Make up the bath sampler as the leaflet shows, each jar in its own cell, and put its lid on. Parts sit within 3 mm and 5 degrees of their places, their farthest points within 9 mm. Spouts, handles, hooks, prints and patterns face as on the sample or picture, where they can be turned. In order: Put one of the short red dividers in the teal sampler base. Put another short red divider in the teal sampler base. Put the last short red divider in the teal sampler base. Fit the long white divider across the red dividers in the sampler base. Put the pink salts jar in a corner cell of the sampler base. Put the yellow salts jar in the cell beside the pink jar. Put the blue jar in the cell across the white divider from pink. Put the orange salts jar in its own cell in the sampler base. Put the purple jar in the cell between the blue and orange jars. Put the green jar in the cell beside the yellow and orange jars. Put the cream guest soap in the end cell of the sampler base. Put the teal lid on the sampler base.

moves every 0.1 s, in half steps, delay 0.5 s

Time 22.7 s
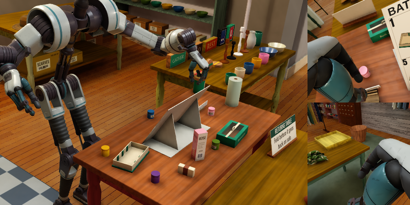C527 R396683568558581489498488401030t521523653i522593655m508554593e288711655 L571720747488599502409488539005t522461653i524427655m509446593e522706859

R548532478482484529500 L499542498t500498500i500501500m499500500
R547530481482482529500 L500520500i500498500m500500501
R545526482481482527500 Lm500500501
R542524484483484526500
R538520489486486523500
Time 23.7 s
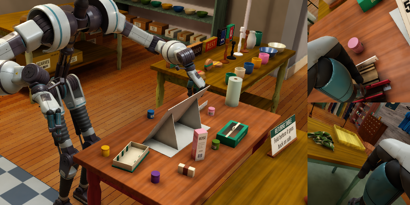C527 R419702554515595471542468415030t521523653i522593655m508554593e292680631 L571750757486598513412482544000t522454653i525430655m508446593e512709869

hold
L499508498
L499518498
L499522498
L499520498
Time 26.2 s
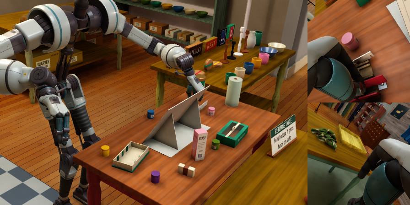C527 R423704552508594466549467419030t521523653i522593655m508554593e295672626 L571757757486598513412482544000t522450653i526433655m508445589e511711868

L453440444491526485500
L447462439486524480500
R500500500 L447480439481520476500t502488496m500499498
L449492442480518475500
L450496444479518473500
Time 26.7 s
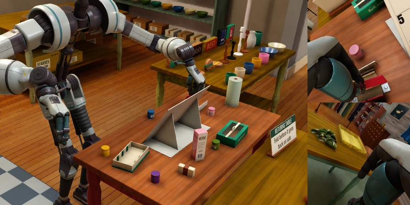C527 R423704552508594466549467419030t521523653i522593655m508554593e295672626 L570743756488599512414483549000t522450653i525434655m508445583e515706868

L447496439478518476500
L441498433478520478500
L440496424484522484500e488542468
L438496416490522492500e504542444
L439492410496522498500
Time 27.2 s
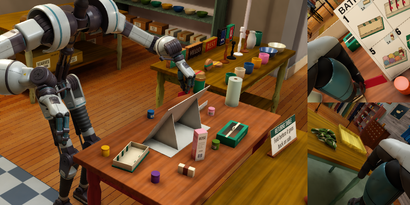C527 R423704552508594467549467419030t521523653i522593655m508554593e295672626 L558731740508600502425505566000t522450653i525434655m509445579e513710867

L439494410498522501500
L442494411498522501500
L442494411498522501500
L444492410497522499500
L445492407497522499500
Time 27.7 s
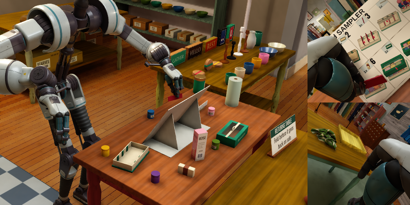C527 R423703552508594466549467419030t521523653i522593655m508554593e295672626 L542729719525595481443530577000t522450653i525434655m509444578e509721859

L446492406498522501500
L448492405498522501500
L451492406499522498500e511506409
L451492406498522497500e511502409
L452492405496522498500
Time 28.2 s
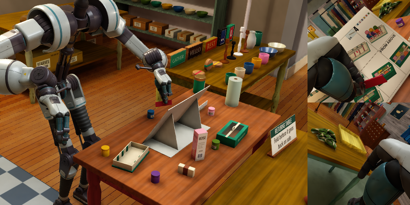C527 R423704552508594466549467419030t521523653i522593655m508554593e295672626 L526727694521595476460531586000t522450653i525434655m509444578e513731835

L454494404497522499500
L460490403496522498500
L462492402498520497500
L461492400503520501500
L462490397509520504500
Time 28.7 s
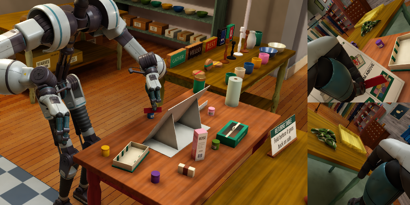C527 R424704552508594466549467419030t521523653i522593655m508554593e295671626 L512724669518594471479532592000t522450653i525434655m509444578e516734809

L466490397517520506500
L468492396526518508500
L467496394528518511500
L467506398525518511500
L473526416517516509500
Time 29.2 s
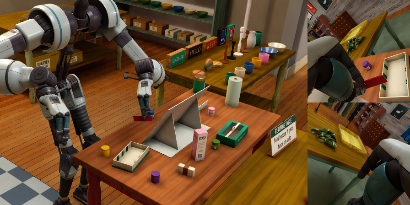C527 R423704552508594466549467419030t521523653i522593655m508554593e295672626 L500723642513594469498532595000t522450653i525434655m509444578e517732783

L478544436508512505500
L485554460502508503500t503488496
L493554476498506501500
L496556486
L497558490e489518509
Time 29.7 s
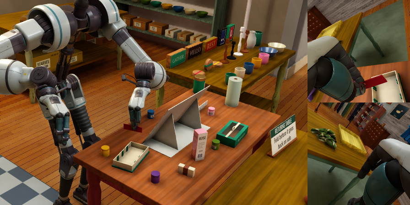C527 R423704552508594466549467419030t521523653i522593655m508554593e295672626 L490722615502599489514511598000t522450653i525434655m509444578e515717748

L499558494498500501500
L500556496498502501500
L499550498
L500534500
L501518502
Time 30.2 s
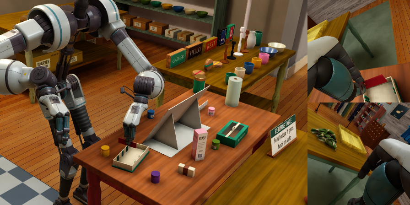C527 R424704552508594466549467419030t521523653i522593655m508554593e295672626 L485735604499600493521507597000t522450653i525434655m509444578e509718740

hold
L500500500
hold
L500500500499500498500
L499498503490500492500
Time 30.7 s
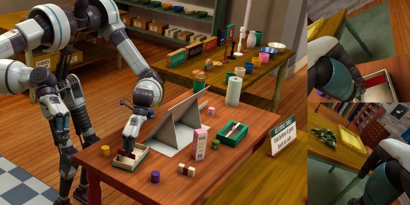C527 R423704552508594466549467419030t521523653i522593655m508554593e295672626 L485748602498600493522508597000t522450653i525434655m509444578e506722742

L498496504482498485500
L496496505485498486500
L495498503491500489500
L497504502
L497510499
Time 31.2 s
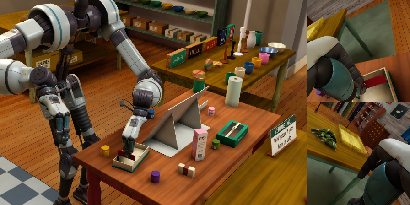C527 R423704552508594466549467419030t521523653i522593655m508554593e295672626 L485749603500600491522508597000t522450653i525434655m509444578e506722742

L497508499
L497506502
L498506501
L498506501
L500508500
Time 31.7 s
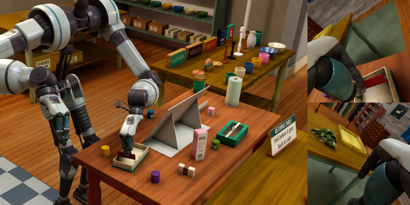C527 R423704552508594466549467419030t521523653i522593655m508554593e295672626 L485749603509598482523516596000t522450653i525434655m509444578e506726747

L502510499501500502500
L503512498503500505500
L505512497503500510500
L506510499503500510500
L506510499505500509500
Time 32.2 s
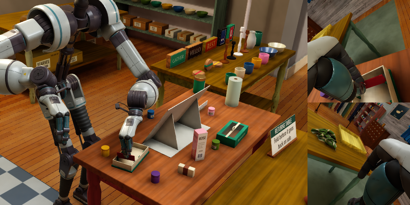C527 R423704552508594466549467419030t521523653i522593655m508554593e295672626 L484751603509598482523516596000t522450653i525434655m509444578e505727747

L503510498504500507500
L502512499
L503512501501500502500
L501512502
L500510500
